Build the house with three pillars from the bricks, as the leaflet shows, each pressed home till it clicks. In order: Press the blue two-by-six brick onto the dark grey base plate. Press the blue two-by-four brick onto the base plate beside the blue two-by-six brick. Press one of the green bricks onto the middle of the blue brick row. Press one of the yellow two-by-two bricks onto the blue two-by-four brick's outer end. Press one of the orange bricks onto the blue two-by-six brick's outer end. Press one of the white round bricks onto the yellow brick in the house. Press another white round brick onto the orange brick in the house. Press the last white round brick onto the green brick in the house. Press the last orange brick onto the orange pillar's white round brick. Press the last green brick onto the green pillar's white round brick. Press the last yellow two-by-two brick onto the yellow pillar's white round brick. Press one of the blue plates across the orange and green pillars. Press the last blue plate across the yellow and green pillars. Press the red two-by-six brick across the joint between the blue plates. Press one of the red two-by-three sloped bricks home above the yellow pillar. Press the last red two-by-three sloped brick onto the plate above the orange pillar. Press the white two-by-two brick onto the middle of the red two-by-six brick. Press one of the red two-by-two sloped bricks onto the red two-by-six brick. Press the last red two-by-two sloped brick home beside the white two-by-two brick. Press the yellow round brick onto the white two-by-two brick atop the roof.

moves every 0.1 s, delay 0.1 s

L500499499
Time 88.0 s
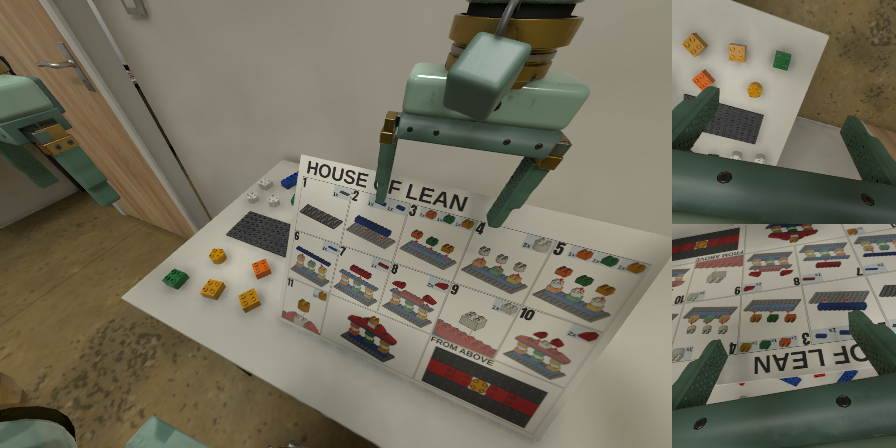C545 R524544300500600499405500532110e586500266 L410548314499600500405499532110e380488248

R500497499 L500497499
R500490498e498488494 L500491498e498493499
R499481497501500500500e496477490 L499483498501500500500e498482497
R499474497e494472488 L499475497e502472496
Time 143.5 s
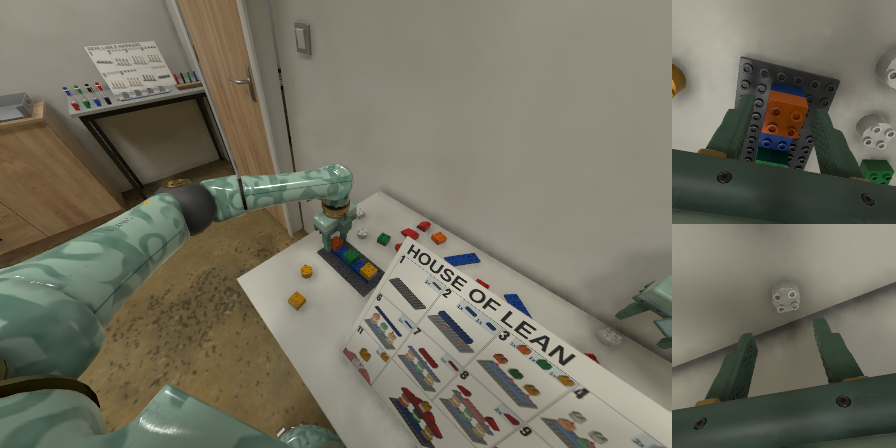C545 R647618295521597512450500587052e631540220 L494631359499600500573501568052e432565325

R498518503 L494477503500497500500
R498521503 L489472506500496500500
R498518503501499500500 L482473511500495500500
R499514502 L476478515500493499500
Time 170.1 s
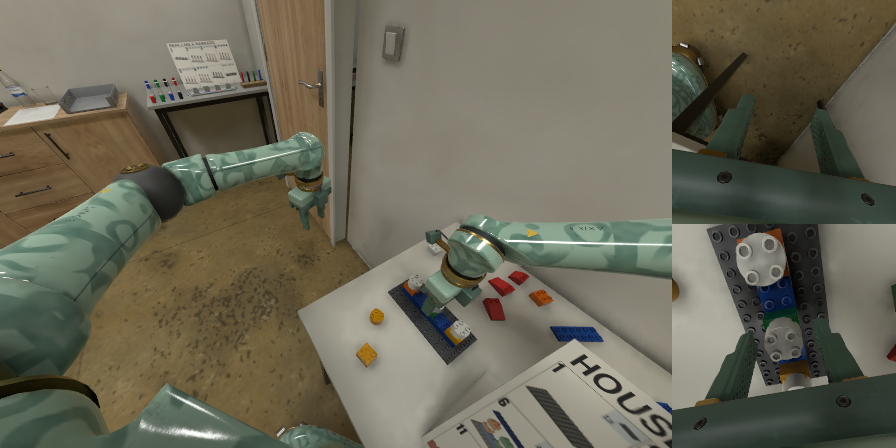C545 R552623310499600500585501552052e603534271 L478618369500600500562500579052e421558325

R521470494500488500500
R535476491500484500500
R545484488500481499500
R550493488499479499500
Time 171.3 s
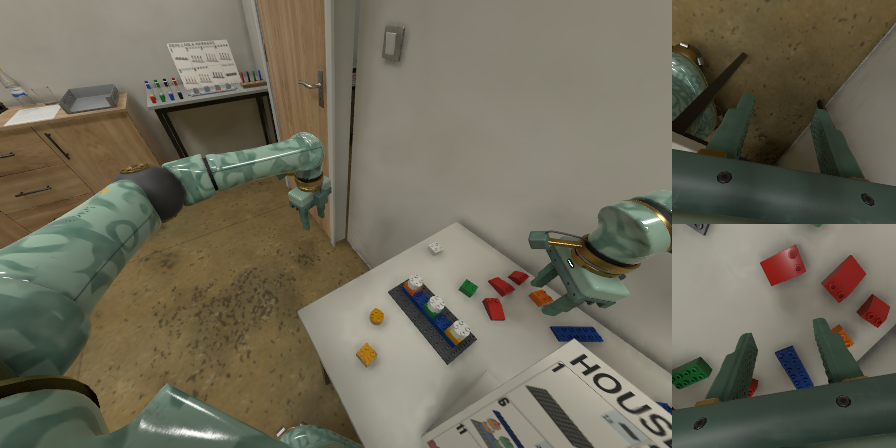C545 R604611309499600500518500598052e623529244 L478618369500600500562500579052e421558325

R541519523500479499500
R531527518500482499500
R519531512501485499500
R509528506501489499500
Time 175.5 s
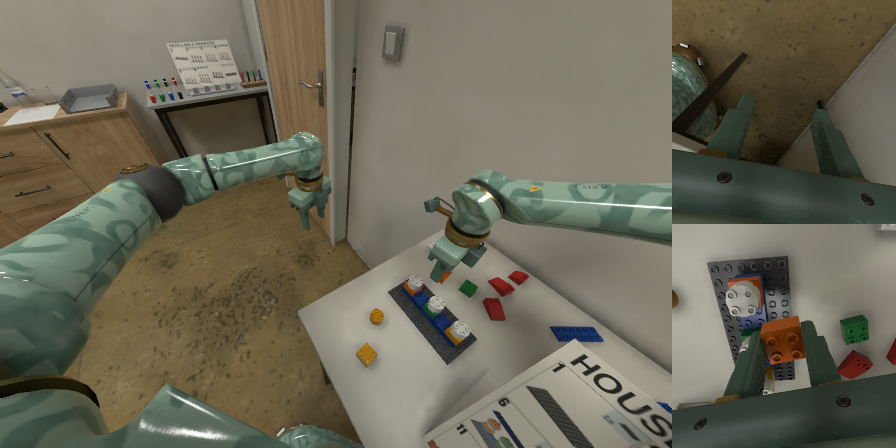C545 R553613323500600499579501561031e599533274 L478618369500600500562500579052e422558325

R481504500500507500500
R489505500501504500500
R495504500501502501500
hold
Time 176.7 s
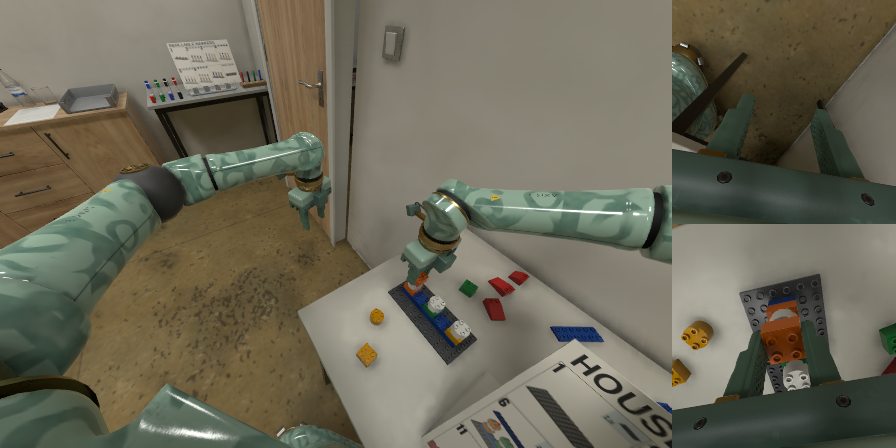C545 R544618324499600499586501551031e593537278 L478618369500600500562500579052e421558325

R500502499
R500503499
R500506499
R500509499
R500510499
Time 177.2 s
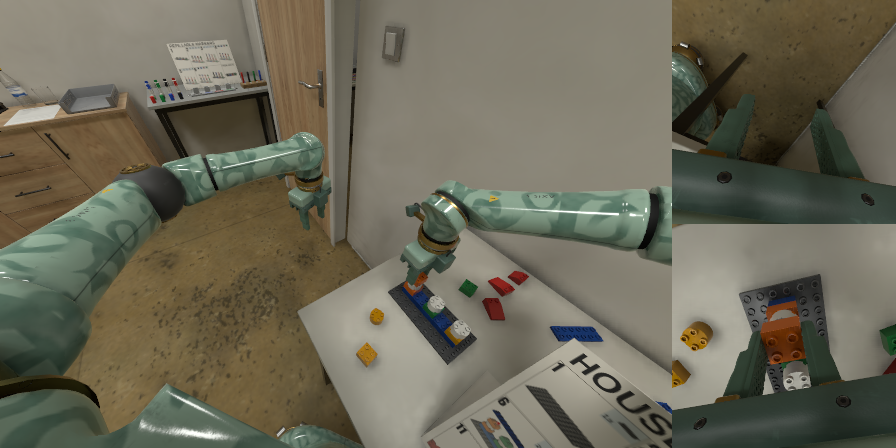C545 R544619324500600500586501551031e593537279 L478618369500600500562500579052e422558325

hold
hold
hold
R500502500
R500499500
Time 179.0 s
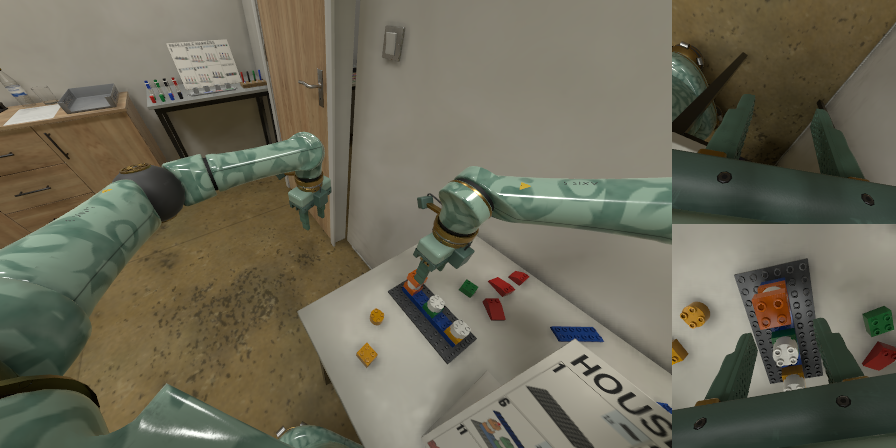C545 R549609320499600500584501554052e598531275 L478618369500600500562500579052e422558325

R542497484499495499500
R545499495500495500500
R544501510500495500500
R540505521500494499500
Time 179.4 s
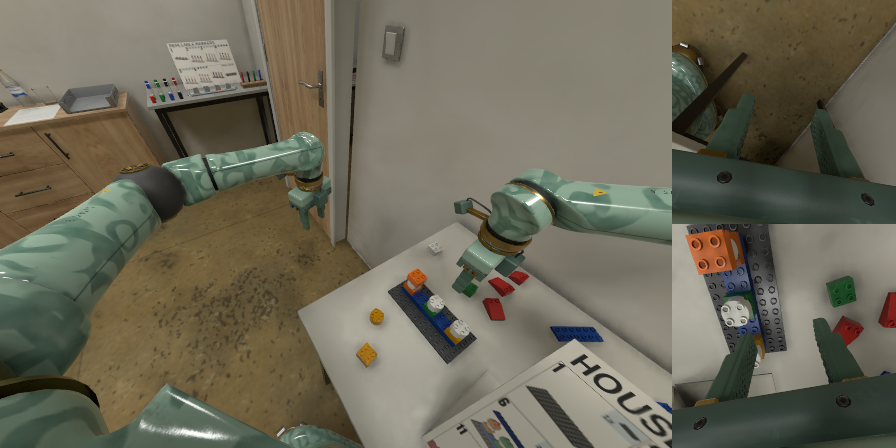C545 R567608316499600500580500560052e609529264 L478618369500600500562500579052e421558325

R532517524499494499500
R524530521500495499500
R515536514500496499500
R507535506501497499500
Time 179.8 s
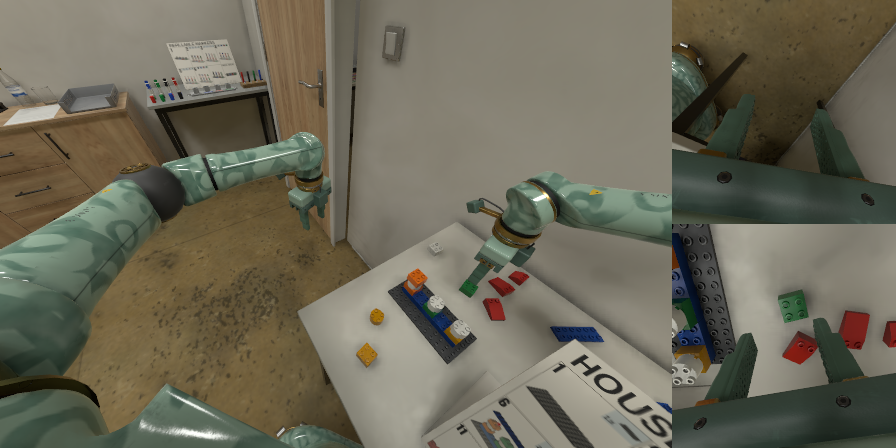C545 R580617325500600499575501566052e610534265 L478618369500600500562500579052e421558325

R503529502501497500500
R501522501
R500511500
R499504500
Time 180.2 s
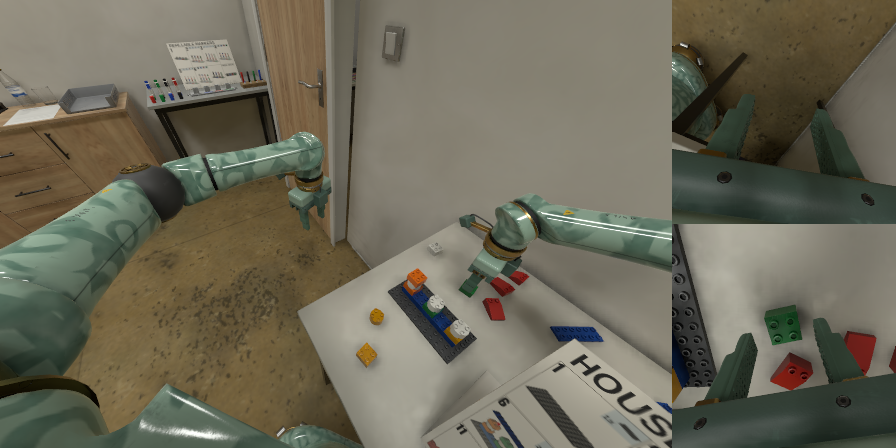C545 R581628326499600500573501568052e608542267 L478618369500600500562500579052e421558325

hold
hold
R500511498
R501521497
R501519497
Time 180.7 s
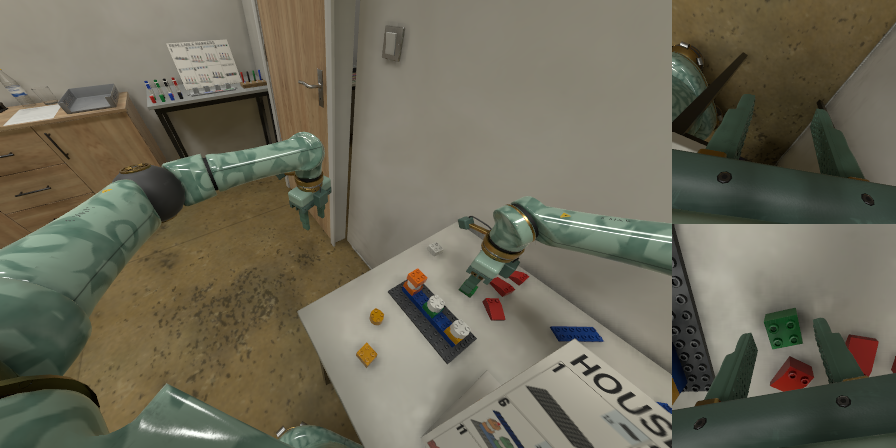C545 R581632326500600500573501568052e607545268 L478618369500600500562500579052e422558325

R500509499
R500503499
hold
hold
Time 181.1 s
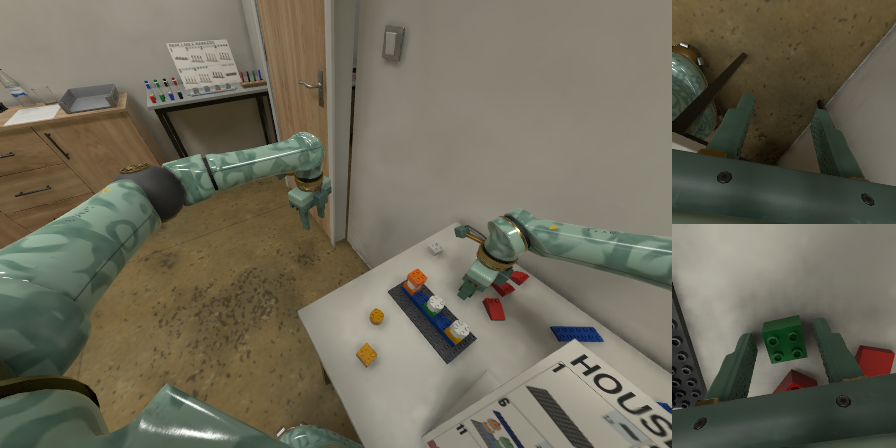C545 R581636326500600500573500568052e607547268 L478618369500600500562500579052e422558325

R500499500500500499460
R500499500500500499460
R500499500500500500460
R500499499500500500490
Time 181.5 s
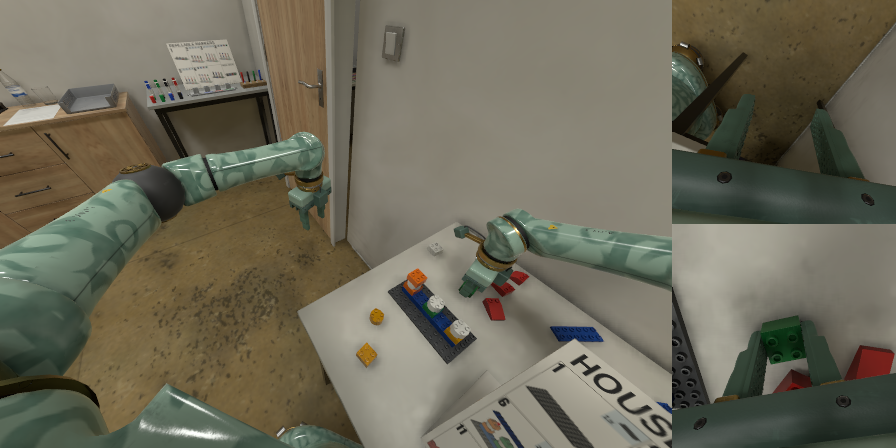C545 R581636326500600500573500568031e607546268 L478618369500600500562500579052e422558325

R500500499500500500490
R500500499500500500490
hold
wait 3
R498490499500501500500
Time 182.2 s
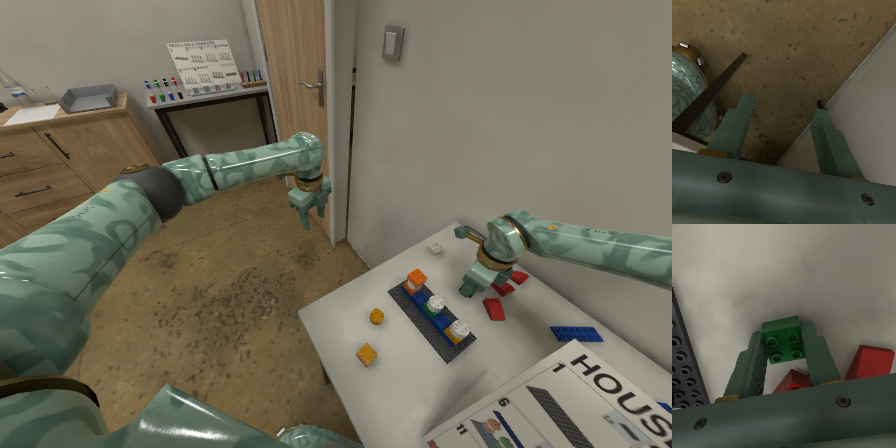C545 R581636326500600500573500568031e607546268 L478618369500600500562500579052e421558325

R495479498
R488470494500503500500
R479467488500505501500e503476497
R469468482500508501500
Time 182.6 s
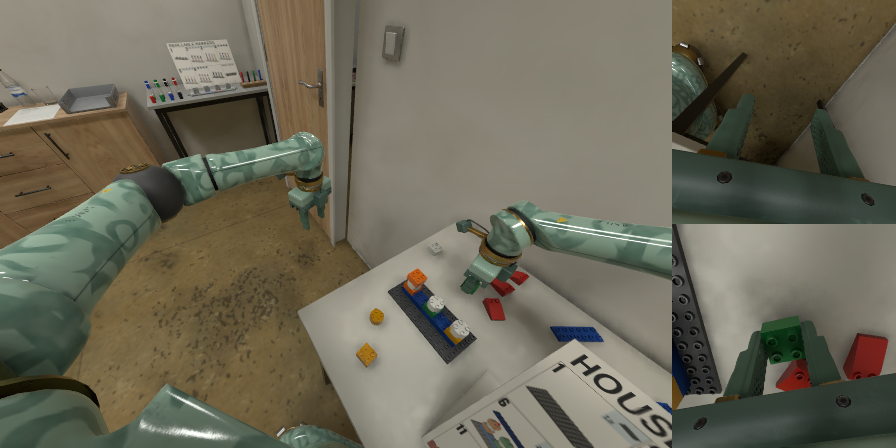C545 R579629325500600500574500567031e608542267 L478618369500600500562500579052e421558325

R462471478499509501500
R459476478499508500500
R462482479499507500500
R467489482499506501500
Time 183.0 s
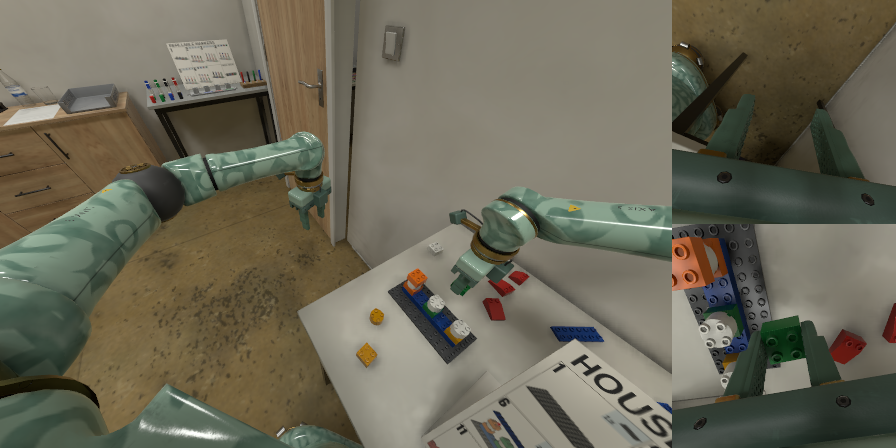C545 R564616316500600500582500558031e608533266 L478618369500600500562500579052e421558325

R473495485499504501500
R482502490499503501500
R489506494
hold
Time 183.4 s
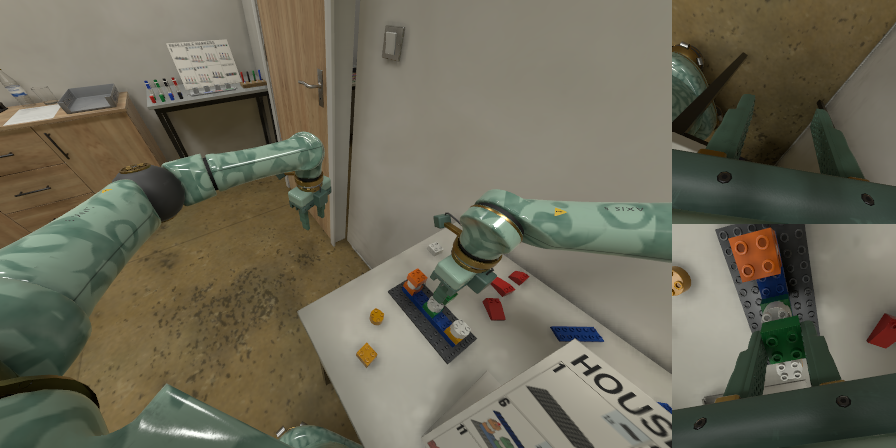C545 R553614310500600499585501552031e605532269 L478618369500600500562500579052e421558325

R499501499
hold
hold
R500504501
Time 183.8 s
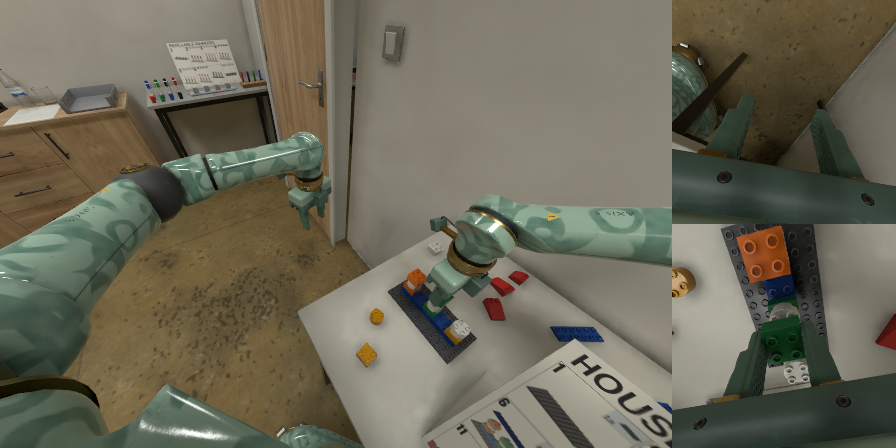C545 R552615309499600499586501552031e605532269 L478618369500600500562500579052e421558325

R499508502501500499500
R499507501
R500505500
R500503499
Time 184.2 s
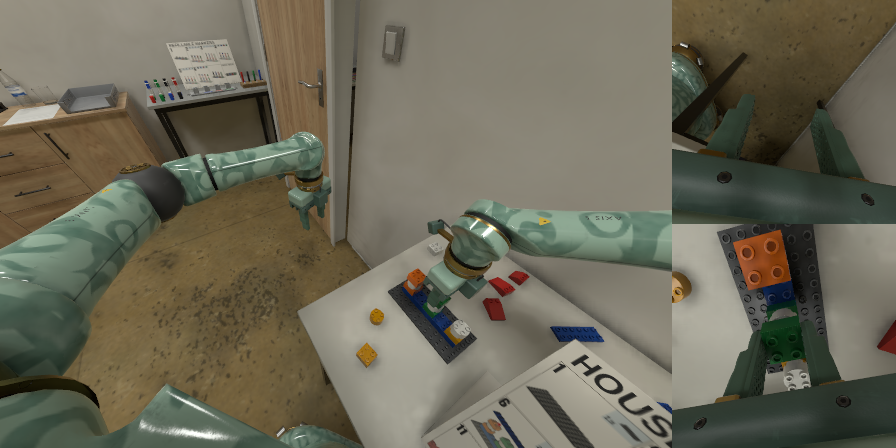C545 R552618310500600500586500552031e604534270 L478618369500600500562500579052e421558325

R500502499
R500502499
R500503500
R500506500
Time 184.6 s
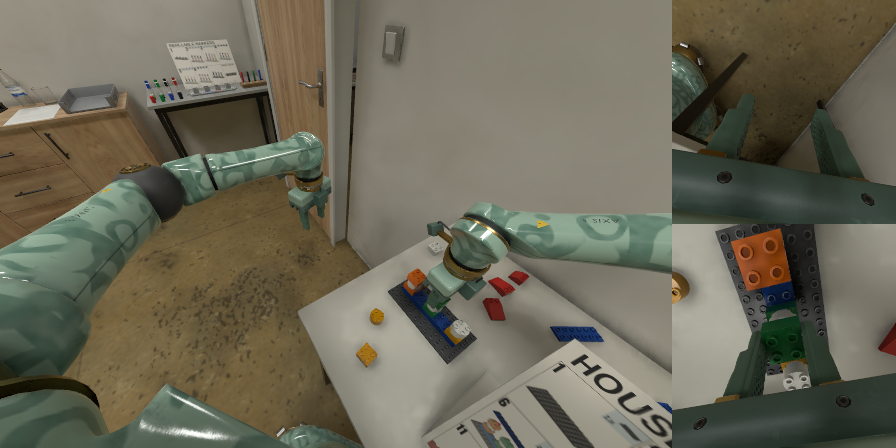C545 R552619310500600500586500552031e604535270 L478618369500600500562500579052e422558325

R500508499
R500509499
hold
hold
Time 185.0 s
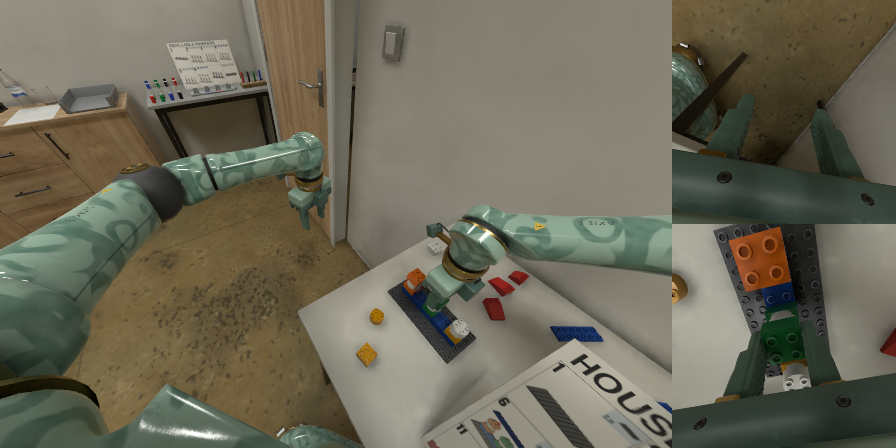C545 R552620310500600500586500552031e604535270 L478618369500600500562500579052e422558325

R500502499
R500500499
R500499499
R500499499499500500521
hold
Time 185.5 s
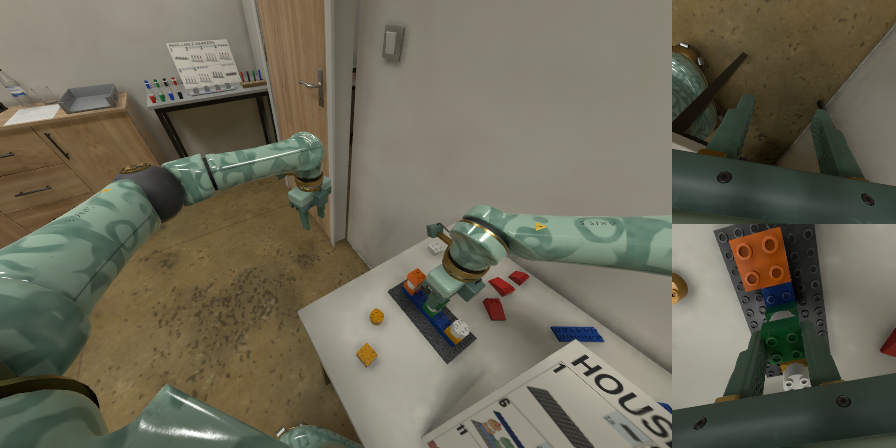C545 R552620310500600500586500552033e604535270 L478618369500600500562500579052e421558325

R499500500500500500500
hold
hold
R500499499
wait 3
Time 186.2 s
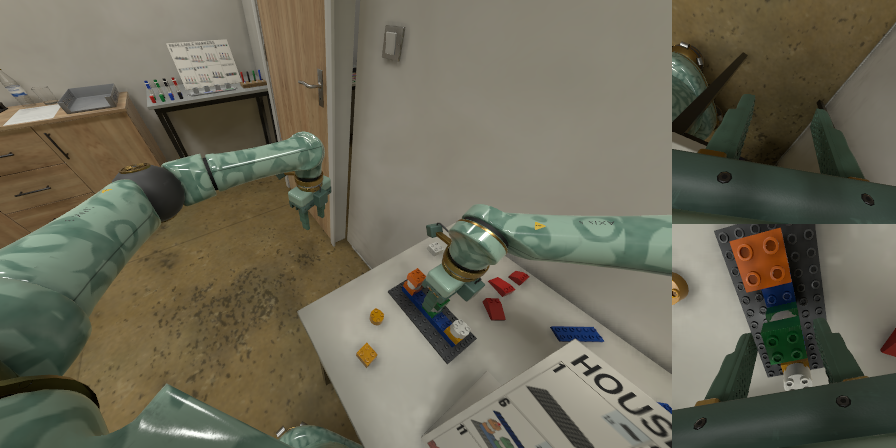C545 R552620310500600500586500552052e604535270 L478618369500600500562500579052e421558325

R500491499
R499481498
R495473494500499500500
R490471488500498500500
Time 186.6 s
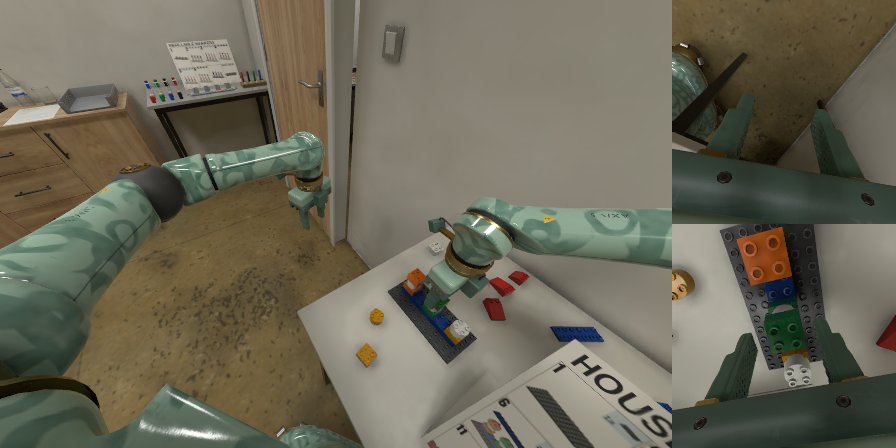C545 R551615309500600500586500552052e604533270 L478618369500600500562500579052e421558325

R477479480500497500500
R465492474500496500500
R456499474500495500500
R454501476499495500500
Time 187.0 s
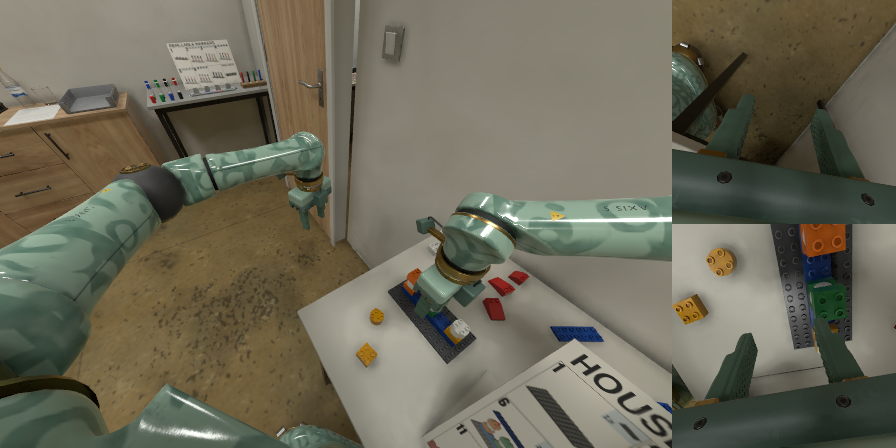C545 R540608301500600500583500556052e602528271 L478618369500600500562500579052e421558325

R454502478499496501500
R455506480500496501500
R458517482500496501500
R465527484500496500500
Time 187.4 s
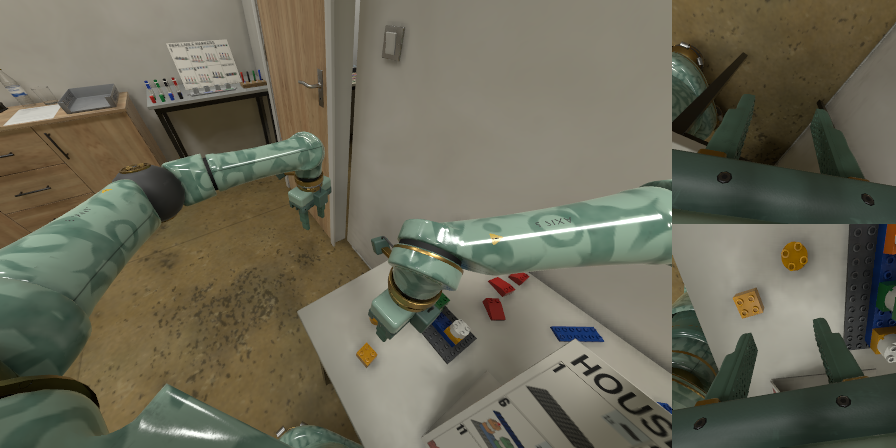C545 R519611291500600500579500562052e586532282 L478618369500600500562500579052e422558325

R476533489500496500500
R486534493500497501500
R493529496500498501500
R497522498
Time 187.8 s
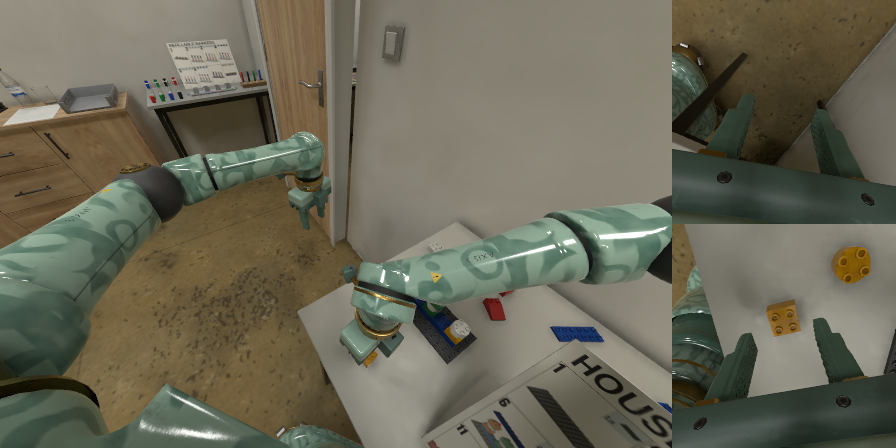C545 R512624288500600499576500565052e578540285 L478618369500600500562500579052e421558325

R499512500501499500500
hold
hold
hold
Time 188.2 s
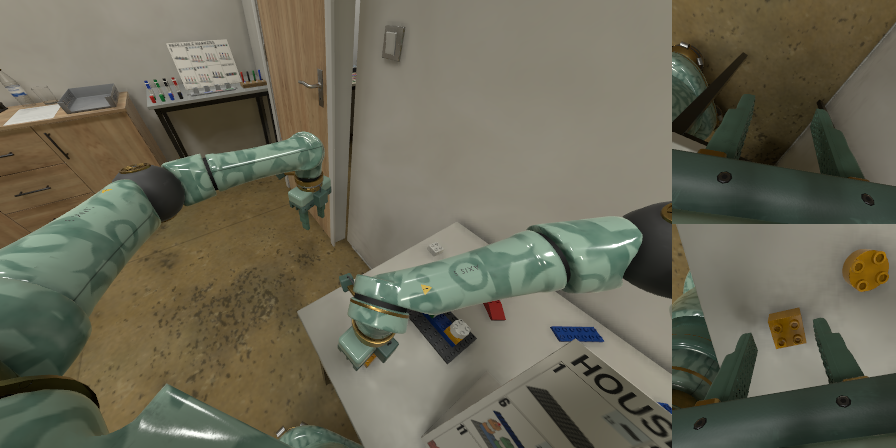C545 R511628288500600500575500566052e577544286 L478618369500600500562500579052e421558325

R503511498
R505521497e500511499
R503518498
R501509500
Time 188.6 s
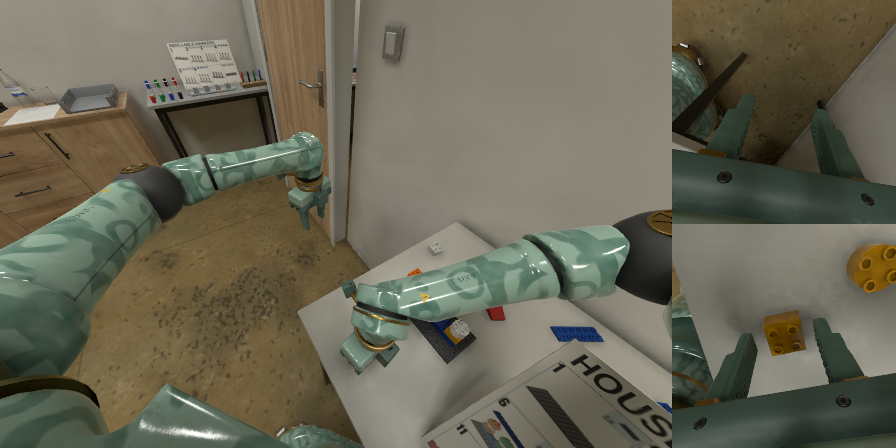C545 R512635287500600500575500566052e577547286 L478618369500600500562500579052e421558325

R500504499
hold
hold
R500499500500500500460
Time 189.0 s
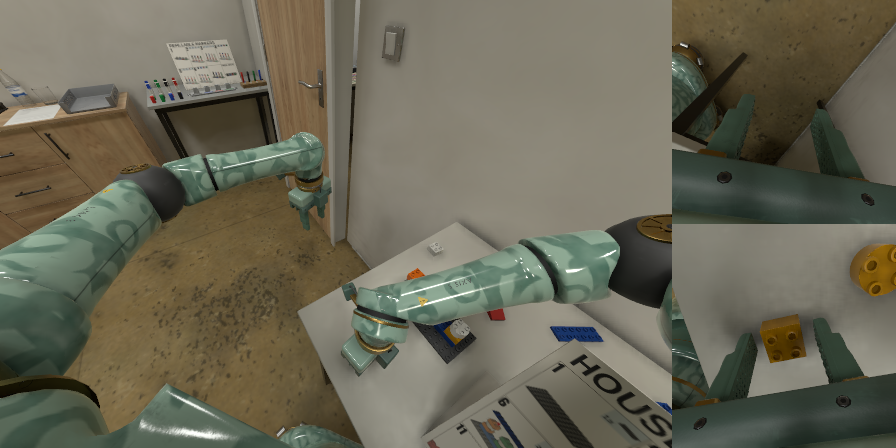C545 R513636287500600500575500566052e577548286 L478619369500600500562500579052e422558325

R500499500500500500460
R500499499500500500460
R500499499500500500490
R500500500500500500490
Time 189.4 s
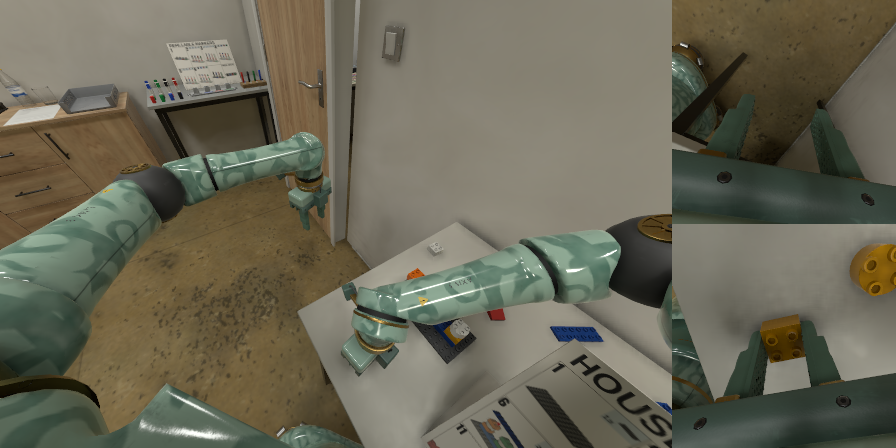C545 R513636287500600500575500566031e577548286 L478618369500600500562500579052e422558325

R500500500500500500490
hold
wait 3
R502491500
R505483500
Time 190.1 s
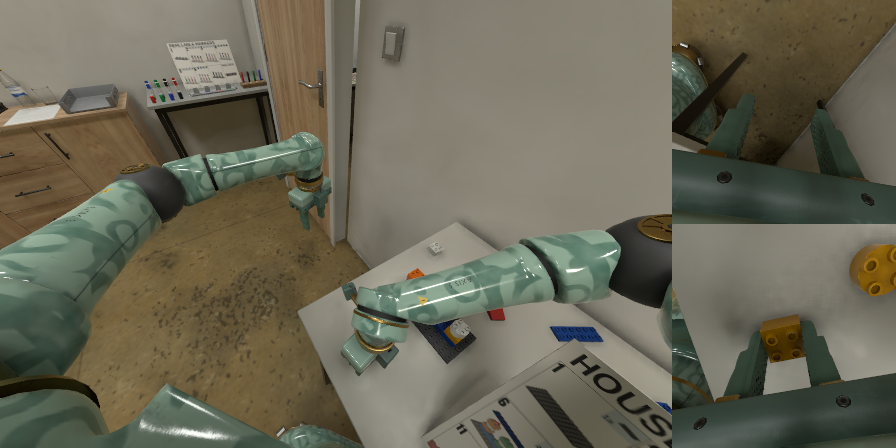C545 R513636287500600500575500566031e577548286 L478619369500600500562500579052e422558325

R512477502500501500500
R520474504500503500500
R530474505500504500500
R538477507499504500500
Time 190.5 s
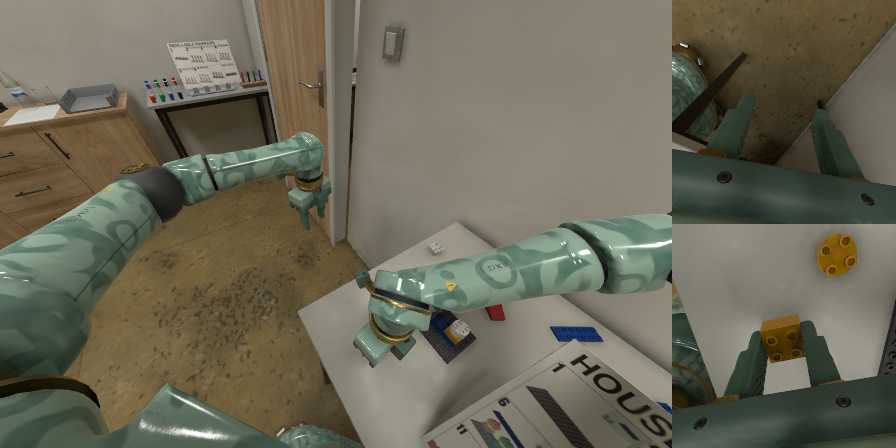C545 R519625288500600500577500564031e583541284 L478619369500600500562500579052e422558325

R542479508499505500500
R543483507499505500500
R545486508500505499500
R544488508500505499500
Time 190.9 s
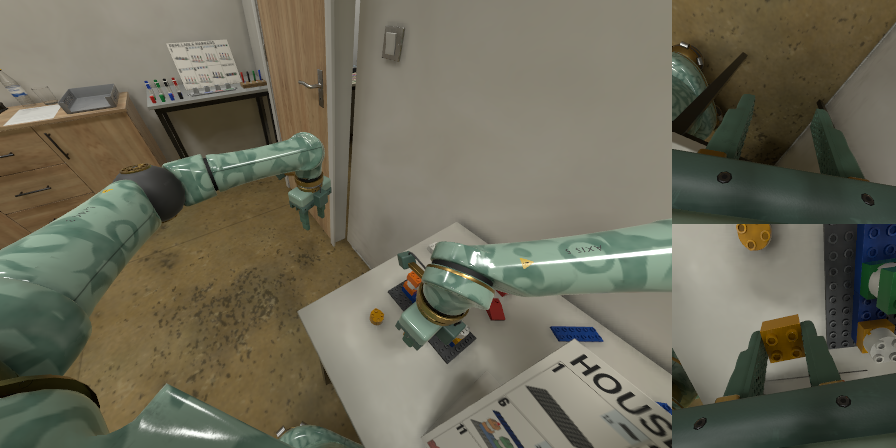C545 R537617292499600500581501558031e599533274 L478619369500600500562500579052e422558325

R542490507500505499500
R537492507500504500500
R531496506500503500500
R525500504499502499500
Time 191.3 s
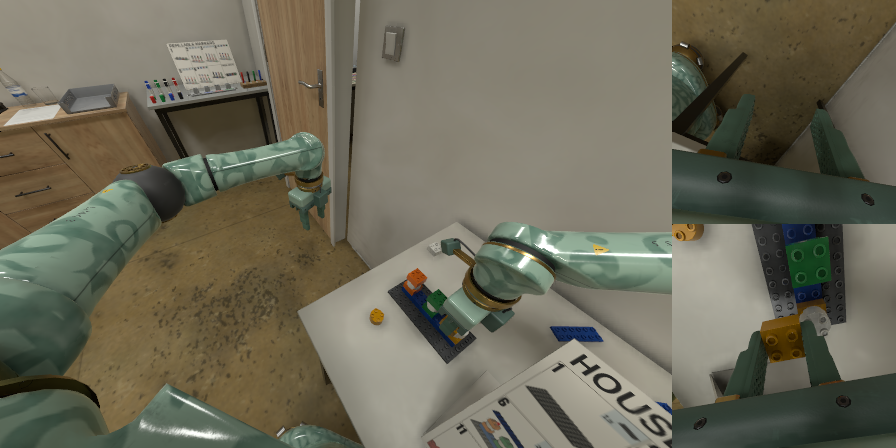C545 R554613295499600500585501553031e610530263 L478619369500600500562500579052e422558325

R517504503
R509505502
R504504500
hold
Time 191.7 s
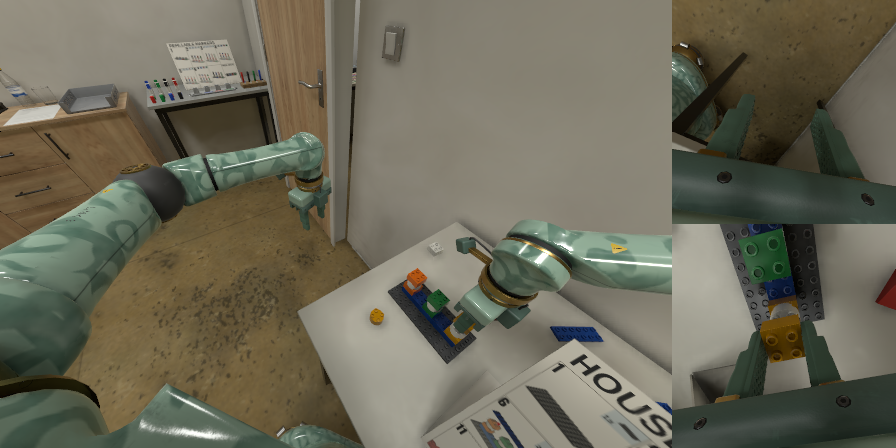C545 R560615296500600499585501552031e614530259 L478619369500600500562500579052e422558325

hold
hold
R499504500501501500500
R499508500
R500508499
